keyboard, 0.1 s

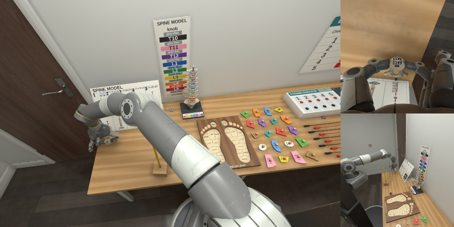R -451 820 466, -2 100 0, -98 -2 -20, 32, tips 0 -29 158, 30 102 173, 0 26 159, -30 103 174. Base. Camera 858, -6 77 63, 100 8 0

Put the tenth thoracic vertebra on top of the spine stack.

> d21 r18 w11 x15
